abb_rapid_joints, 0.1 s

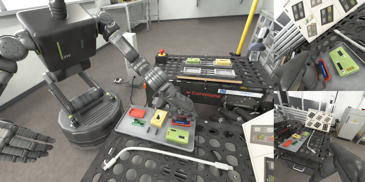R joints 39 51 17 119 86 -85 12, 518 -300 182, -9 45 -89, 94 32 7, 96, tips 15 -12 123, 21 106 124, 4 106 125, -13 107 122, -28 104 102. L joints 73 9 -37 78 -1 -90 59, 731 133 13, 0 0 -100, -88 -48 0, 23, tips 17 -20 106, 17 -73 107, 6 -45 67, -10 -41 59, -22 -41 54. Torso joints 8. Base. Camera 904 -235 473, -62 52 -59, 70 70 -12
T_ROB_R: MoveAbsJ [38.7,51.1,17.2,118.6,85.8,-85.3,12.4], vmax, fine, tool0;
T_ROB_R: g_MoveTo 96.0;
T_ROB_R: Set_thumb [15.0,-12.0,123.1];
T_ROB_R: Set_index [21.1,105.6,124.2];
T_ROB_R: Set_middle [4.0,106.3,125.3];
T_ROB_R: Set_ring [-12.5,106.7,121.6];
T_ROB_R: Set_little [-28.1,104.4,102.2];
T_ROB_L: MoveAbsJ [73.3,8.6,-37.2,77.8,-1.0,-89.6,59.0], vmax, fine, tool0;
T_ROB_L: g_MoveTo 23.2;
T_ROB_L: Set_thumb [16.7,-20.5,106.4];
T_ROB_L: Set_index [16.6,-72.6,107.5];
T_ROB_L: Set_middle [6.5,-44.6,66.6];
T_ROB_L: Set_ring [-10.2,-40.7,59.3];
T_ROB_L: Set_little [-21.5,-40.6,53.6];
Set_torso [8.1];
Set_base [0.0,0.0,0.0];

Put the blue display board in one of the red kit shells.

T_ROB_L: MoveAbsJ [73.2,8.5,-37.3,77.6,-1.2,-89.3,59.2], vmax, fine, tool0;
T_ROB_L: g_MoveTo 19.2;
T_ROB_L: Set_thumb [16.4,-22.6,105.4];
T_ROB_L: Set_index [16.7,-68.9,106.3];
T_ROB_L: Set_middle [6.5,-44.6,66.5];
T_ROB_L: Set_ring [-10.5,-41.0,59.1];
T_ROB_L: Set_little [-21.0,-40.5,53.4];
Set_base [0.1,0.0,0.0];
